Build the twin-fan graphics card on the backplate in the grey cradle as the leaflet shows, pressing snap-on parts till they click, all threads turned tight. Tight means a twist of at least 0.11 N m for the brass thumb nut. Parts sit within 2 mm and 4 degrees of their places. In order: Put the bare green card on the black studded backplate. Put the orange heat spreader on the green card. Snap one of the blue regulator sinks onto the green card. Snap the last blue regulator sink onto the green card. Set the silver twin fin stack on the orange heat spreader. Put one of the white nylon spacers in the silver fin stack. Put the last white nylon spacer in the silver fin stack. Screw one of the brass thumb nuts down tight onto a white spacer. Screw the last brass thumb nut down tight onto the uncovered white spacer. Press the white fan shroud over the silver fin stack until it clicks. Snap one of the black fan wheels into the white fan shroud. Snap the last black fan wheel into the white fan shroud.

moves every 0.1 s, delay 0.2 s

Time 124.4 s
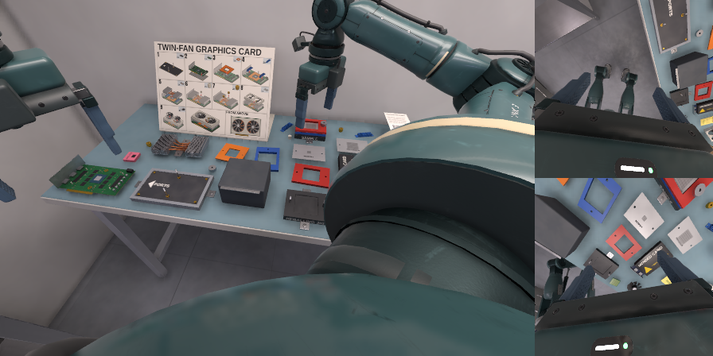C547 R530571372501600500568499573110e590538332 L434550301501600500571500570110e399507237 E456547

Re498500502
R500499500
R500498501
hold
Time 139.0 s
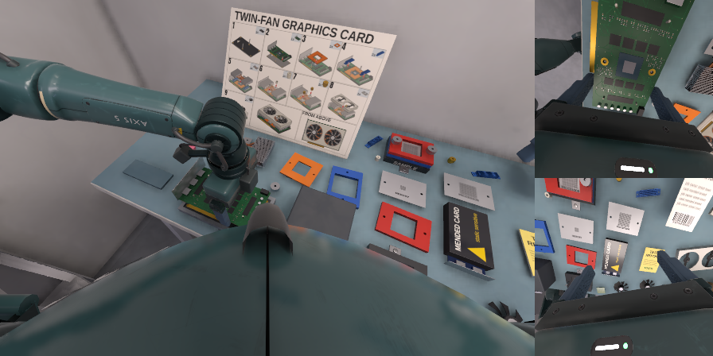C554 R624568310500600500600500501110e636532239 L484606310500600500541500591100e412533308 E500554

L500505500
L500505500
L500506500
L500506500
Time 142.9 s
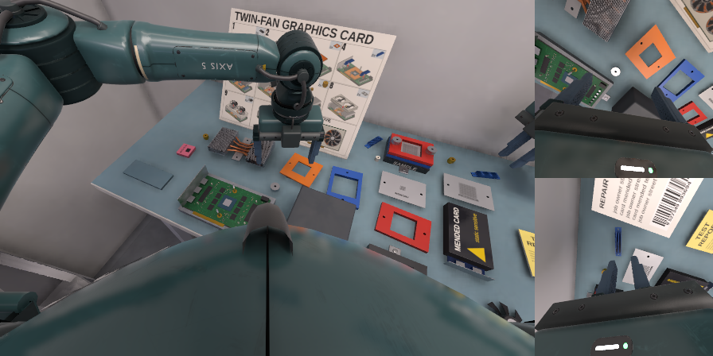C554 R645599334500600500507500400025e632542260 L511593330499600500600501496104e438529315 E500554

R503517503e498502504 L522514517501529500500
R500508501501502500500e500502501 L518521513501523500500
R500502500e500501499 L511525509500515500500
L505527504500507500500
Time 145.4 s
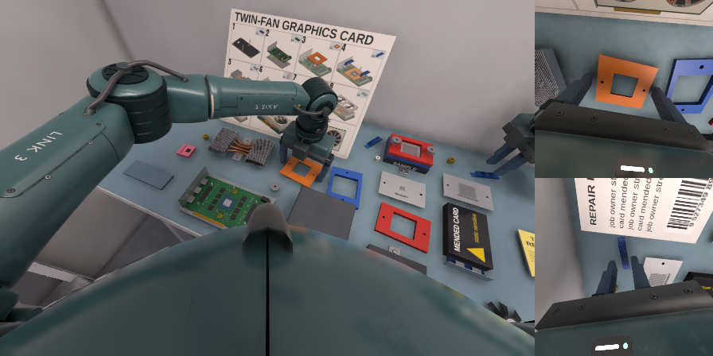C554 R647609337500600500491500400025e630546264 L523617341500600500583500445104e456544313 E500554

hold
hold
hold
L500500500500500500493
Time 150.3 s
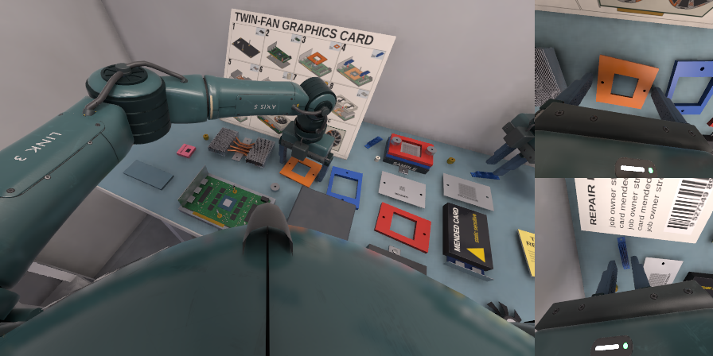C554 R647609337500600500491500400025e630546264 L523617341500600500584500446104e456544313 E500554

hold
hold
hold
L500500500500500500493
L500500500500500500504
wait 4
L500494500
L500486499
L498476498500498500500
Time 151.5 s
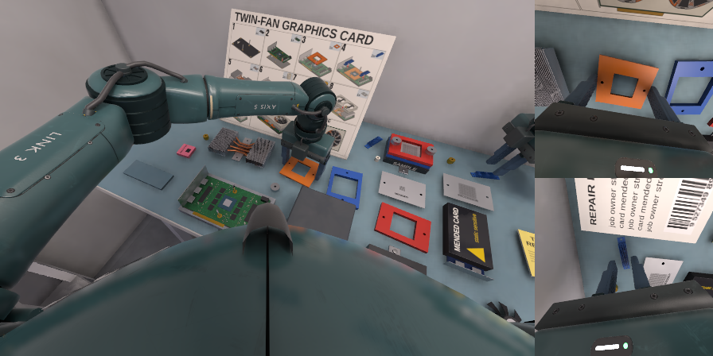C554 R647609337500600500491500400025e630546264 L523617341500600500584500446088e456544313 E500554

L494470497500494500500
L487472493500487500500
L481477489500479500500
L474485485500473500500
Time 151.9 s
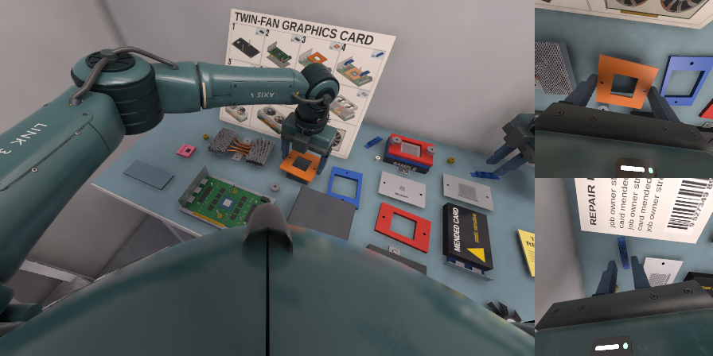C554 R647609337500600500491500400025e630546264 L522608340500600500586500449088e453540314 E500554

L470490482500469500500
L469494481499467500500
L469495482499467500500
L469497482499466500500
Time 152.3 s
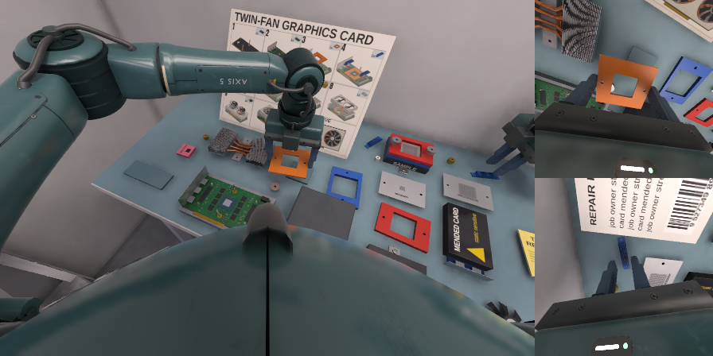C554 R647609337500600500491500400025e630546264 L512601334500600500598500483088e441535315 E500554

L468498481500466500500
L468499481500466500500
L469500482500467500500
L469501482499466500500
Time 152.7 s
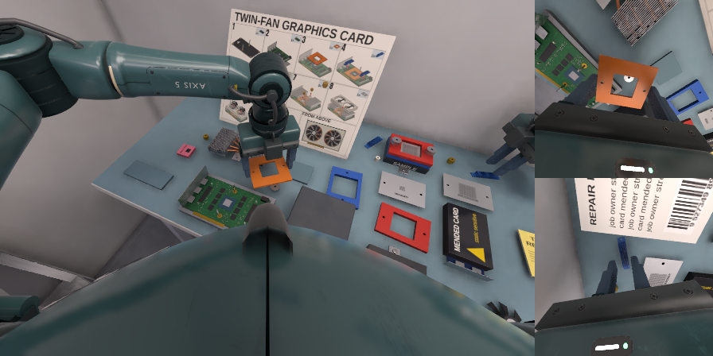C554 R647609337500600500491500400025e630546264 L499600326501600500595500530088e426533313 E500554

L468501481499466500500e470496488
L470502482500468500500
L473504484500471500500
L479508488499477500500
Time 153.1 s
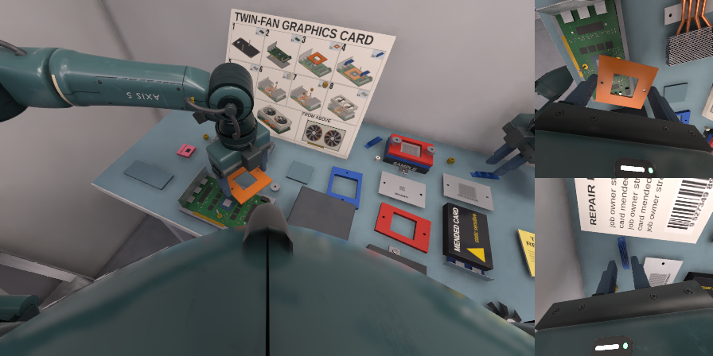C554 R647609337500600500491500400025e630546264 L486600319501600500571500571088e413532309 E500554

L486511491499485500500
L493510495500492500500
L498506499
L500503500
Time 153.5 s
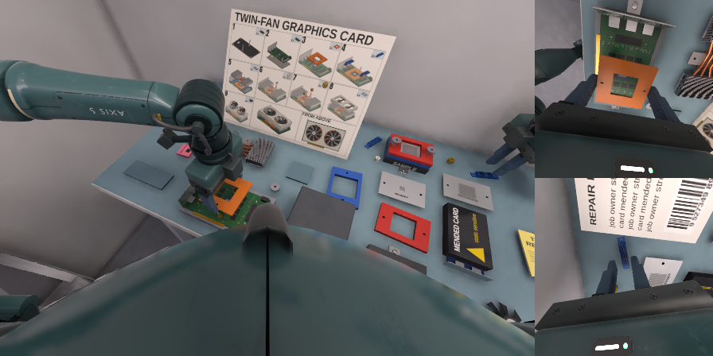C554 R647609337500600500491500400025e630546264 L477603313501600499543500590088e404533304 E500554

hold
L500500500
hold
hold
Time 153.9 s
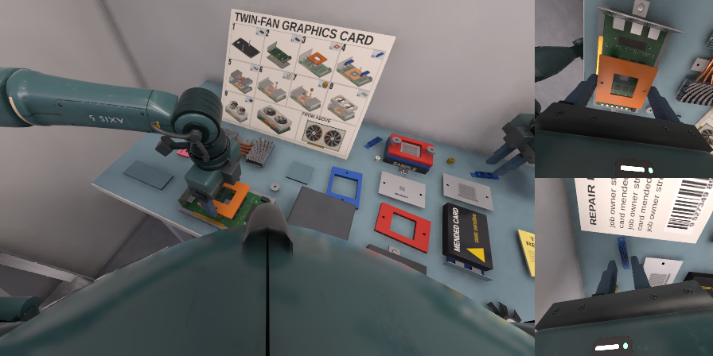C554 R647609337500600500491500400025e630546264 L477604313501600500541500591088e404534304 E500554

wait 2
L500501500
L500502501499500501500
L499504501
L500505501
L500506500
L500506500
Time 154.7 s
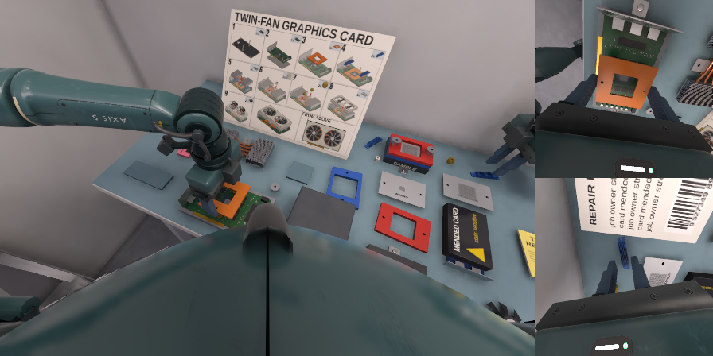C554 R647609337500600500491500400025e630546264 L477605313500600499541501591088e404535304 E500554

L500506500
L500506500
L500506500
L500506500
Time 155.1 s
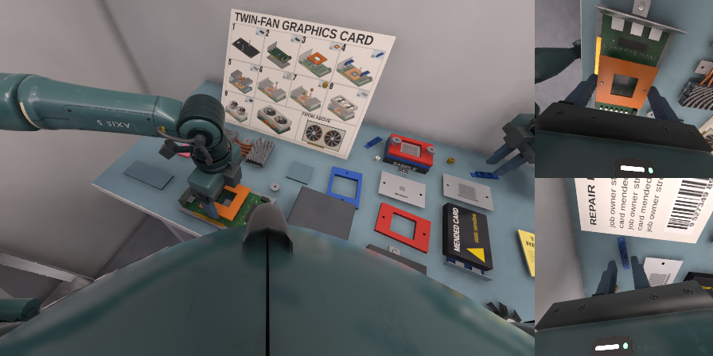C554 R647609337500600500491500400025e630546264 L477608313500600499541501591088e404536304 E500554

L500506500
L500505500
L500505500
L500506500
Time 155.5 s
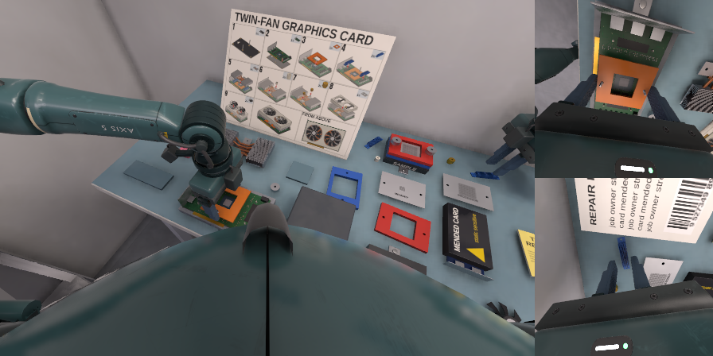C554 R647609337500600500491500400025e630546264 L477610313500600499541501591088e405538304 E500554

L500506500
L500506500
L500505500
L500503500
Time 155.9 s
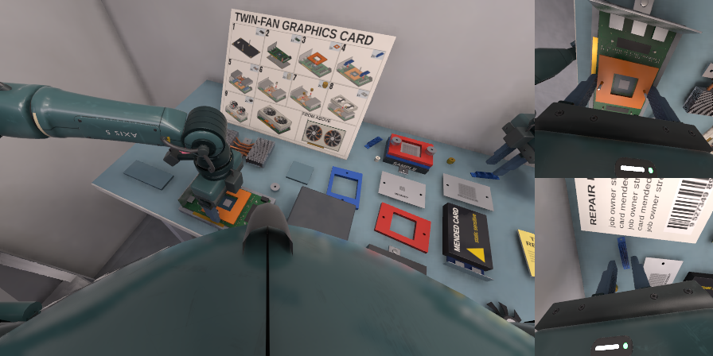C554 R647609337500600500491500400025e630546264 L477613313500600499541501591088e405539304 E500554

hold
hold
L500501500499500500510
hold
hold
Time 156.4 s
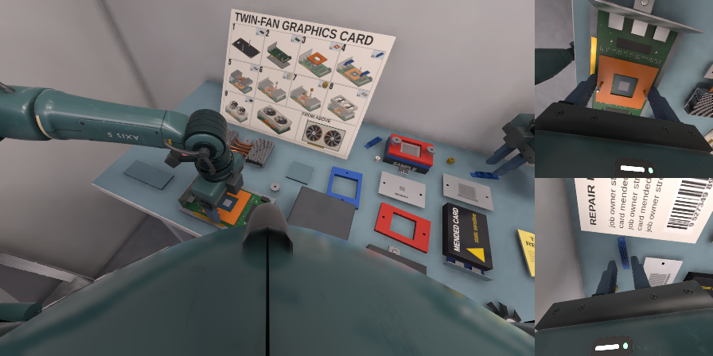C554 R647609337500600500491500400025e630546264 L477614313500600499541501591088e405539305 E500554

L500501501
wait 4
R501504500500501500500
R501508499500503500500
R501513499499504500500
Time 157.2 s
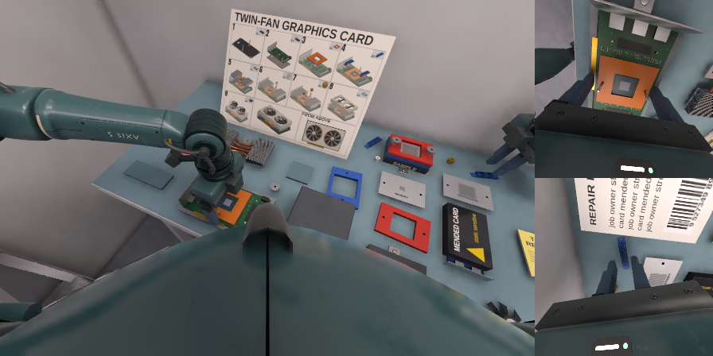C554 R647609337500600500491500400025e630546264 L477614313500600499541501591098e405540305 E500554

R501514500499503500500
R501512500500502500500
R501509500
hold
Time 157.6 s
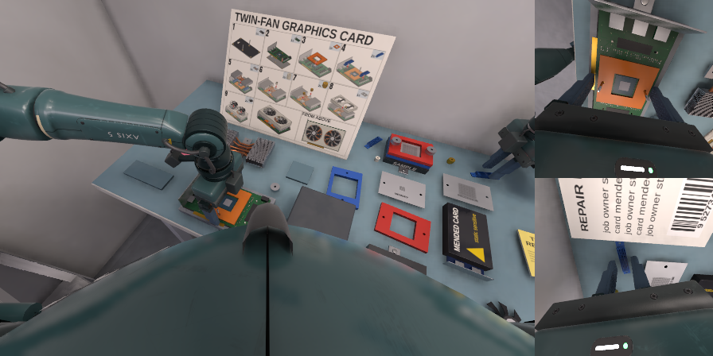C554 R647613337500600500487500401025e630547265 L477614313500600499541501591098e405540305 E500554

hold
hold
R500500500500500500482
hold
hold
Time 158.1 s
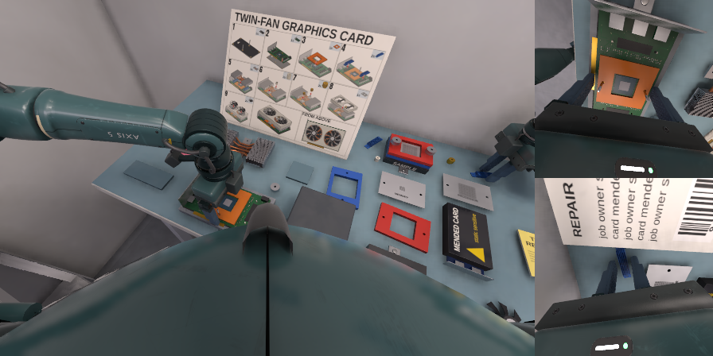C554 R647616337500600500486500401025e629548265 L477614313500600499541501591098e405540305 E500554

hold
hold
hold
R500500500500500500495
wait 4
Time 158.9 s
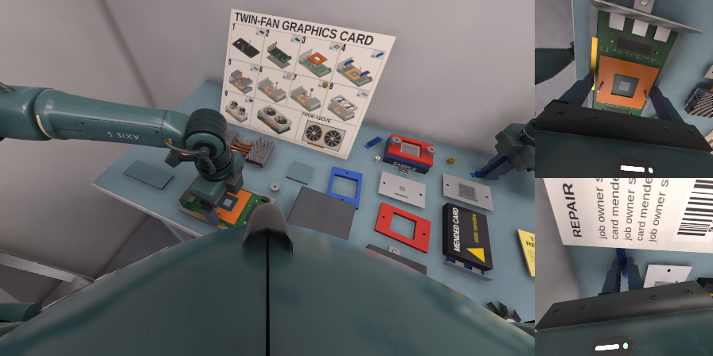C554 R647616337500600500486500401013e630548265 L477614313500600499541501591098e405540305 E500554

R500494500 L500495500
R499486500 L500487500
R496475500500499500500 L499474500
R490469498500498500500 L497464502
R476470496500494500500 L493460507
R461477494500491500500 L486463514e489478492
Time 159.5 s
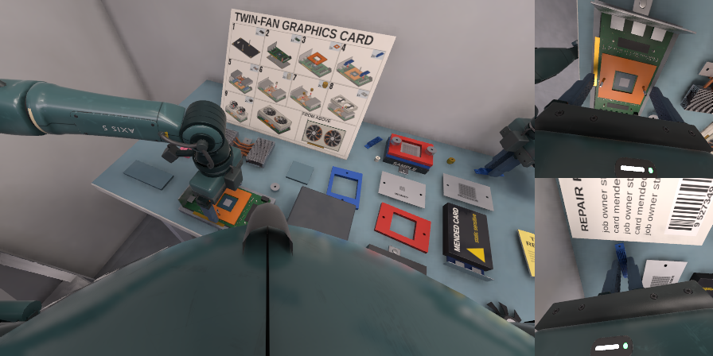C554 R647610336500600500486500401013e630546264 L476609313500600498541502591098e404537304 E500554

R448485491500488500500 L473474524500499500500
R440490489499486501500 L462485533500499500510
R435494488499485501500 L452495536
R435495489500485501500 L448499535
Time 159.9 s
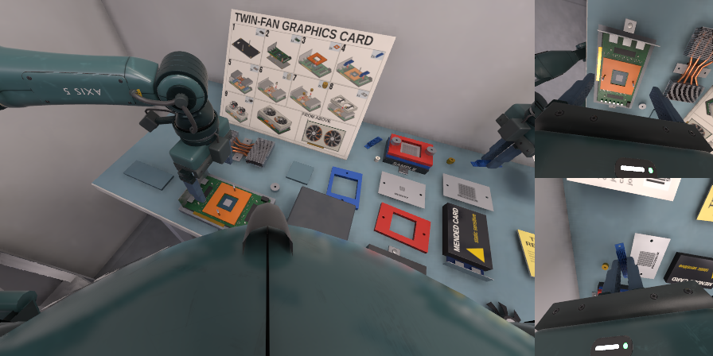C554 R632600334501600501498501400013e632543259 L471594319500600499541501591098e399529301 E500554

R434494488500484501500 L443502531501499500500
R434493488500484501500 L441504526
R434494489500485500500e493504520 L439505520
R434494489499485500500 L438505516500499501500e481501476
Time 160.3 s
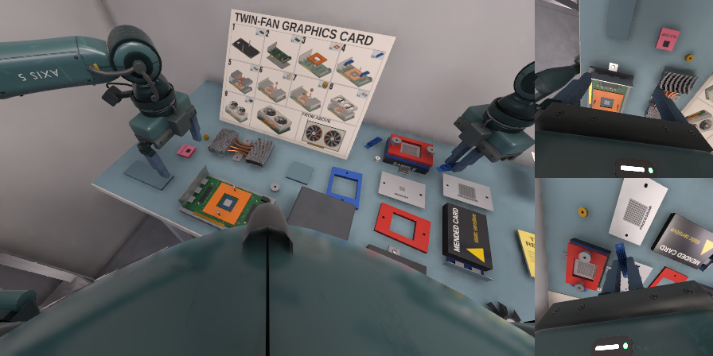C554 R606598329500600500520500402013e632543259 L449593333500600499540501592108e388530291 E500554

R434493489499484501500 L437506510e482500475
R434494488500484501500 L439506505
R435494488500485500500 L449507501
R435494488500485500500 L461506499
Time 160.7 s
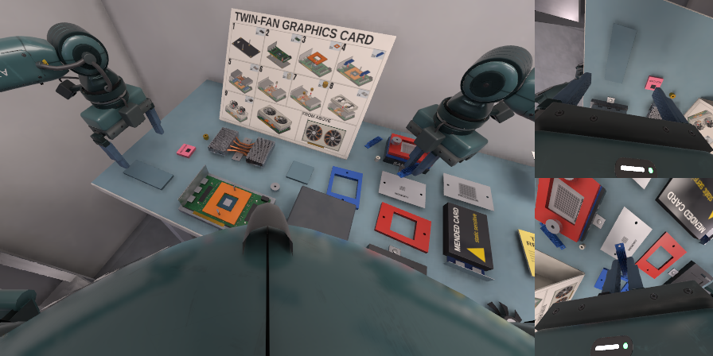C554 R579594324500600500541500409013e628545269 L424595340500600499539501592108e379530281 E500554

R435495489500485501500 L477505499
R435496488500485501500 L489503500
R434497488500484500500e457503543
R434499488500484500500e453492542 L499500500
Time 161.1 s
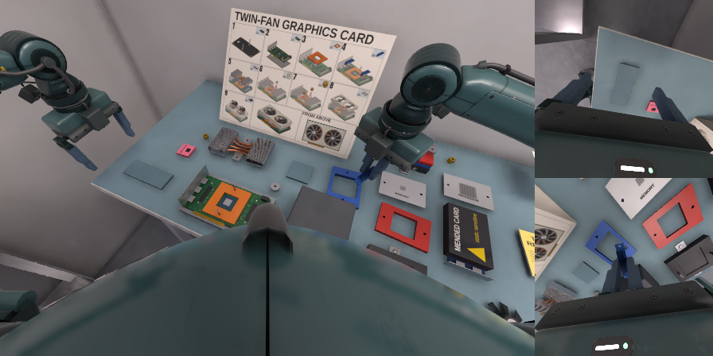C554 R552592319500600500560500420013e617550285 L407597339500600499539501592108e375532273 E500554

R436500489499485500500e450494537
R436502488499485501500e444499532
R436507488500485501500e441505526
R437512489501485501500
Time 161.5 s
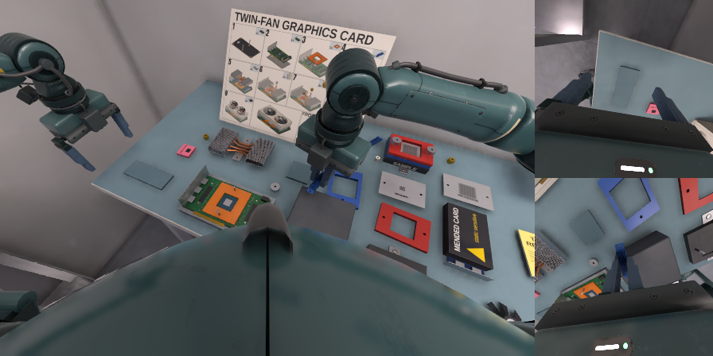C554 R525592315501600500576499435013e597550303 L406598339500600499539501592108e375532273 E500554

R444519490500487501500
R453525491500489500500
R468529494500492500500
R482526497500495501500
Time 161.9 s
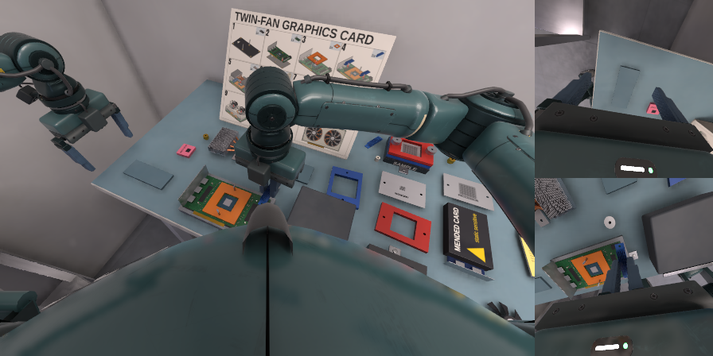C554 R500596310501600500588499453013e573552311 L406598339500600499539501592108e375532273 E500554

R494519499500498501500
R498510500
R500504500
hold
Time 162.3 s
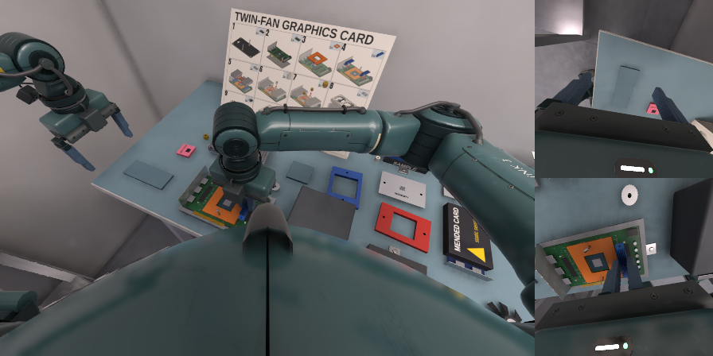C554 R490606308501600500592499460013e565558311 L406598339500600499539501592108e375532273 E500554

hold
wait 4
R501501500
R503502499
R505502498500501500500
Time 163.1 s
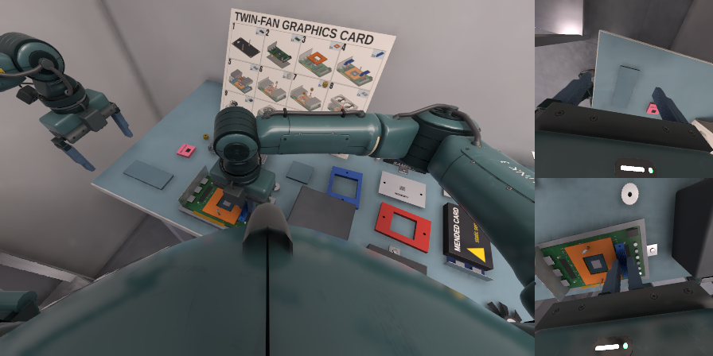C554 R490607308500600500592500460013e565558311 L406598339500600499539501592108e375532273 E500554

R504503498
R502504499
R501506500
R500506500
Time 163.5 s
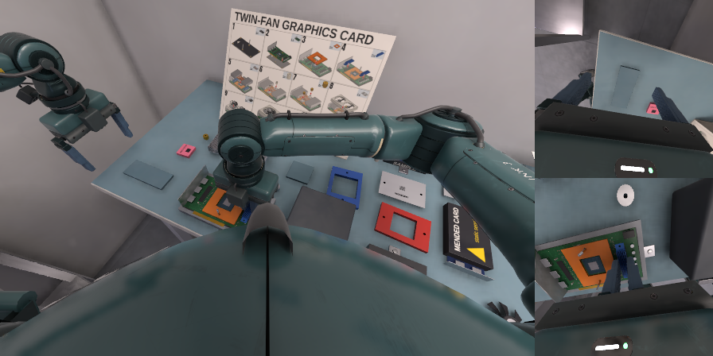C554 R492608308500600500591500459013e566559311 L406598339500600499539501592108e375532273 E500554

R500506500
hold
hold
hold
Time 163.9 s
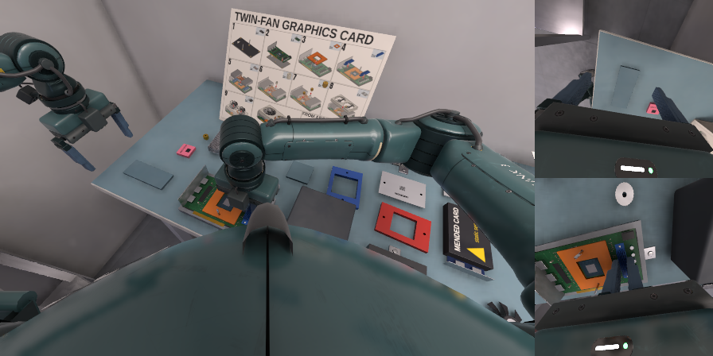C554 R492611308500600500591500459013e566560310 L406598339500600499539501592108e375532273 E500554

R500500500
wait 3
R500500500500500500510
R500500500500500500506
hold
hold
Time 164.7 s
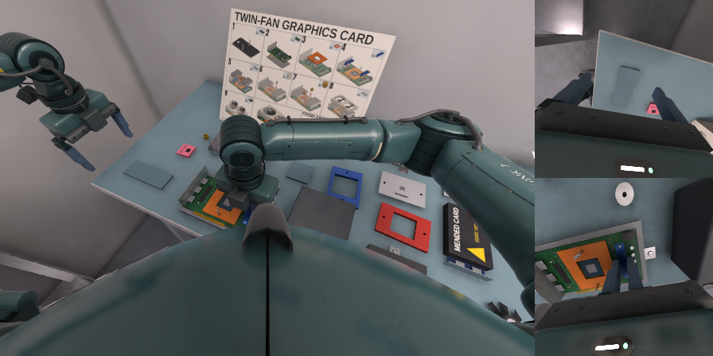C554 R492610307500600500591500459016e566560310 L406598339500600499539501592108e375532273 E500554

R500499500
R500496500
R500493500500500500488
hold
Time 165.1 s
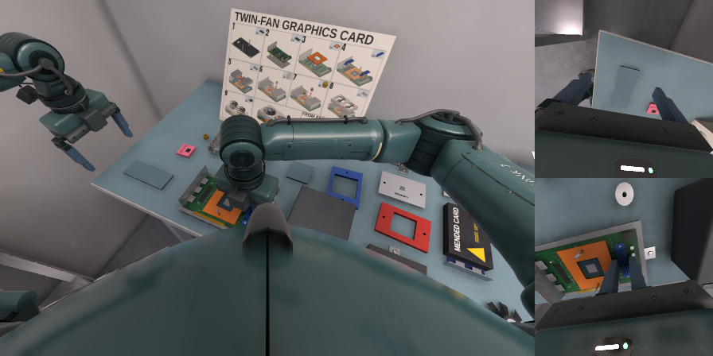C554 R492610307500600500591500459019e566560310 L406598339500600499539501592108e375532273 E500554

hold
hold
R500502500
R500508500
R500512500
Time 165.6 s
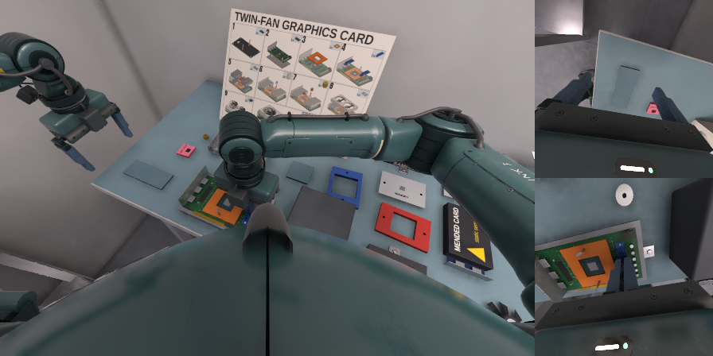C554 R492609307500600500591500459003e566559310 L406598339500600499539501592108e375532273 E500554

R500513500
R500515500
R500516500
hold
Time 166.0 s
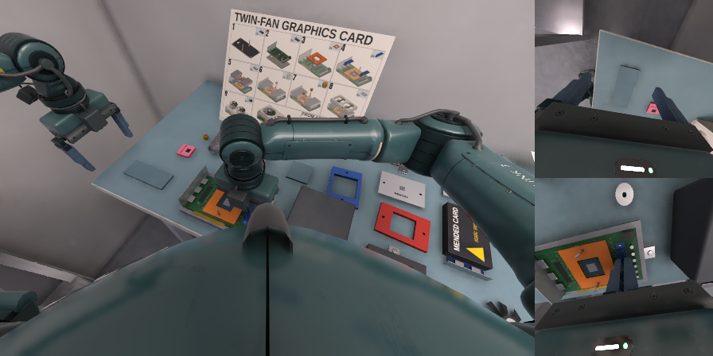C554 R492610308500600500591500459003e566560311 L406597340500600499539501592108e375532273 E500554

hold
R500512500
R500507500
R500504500
R500501500
R500500500
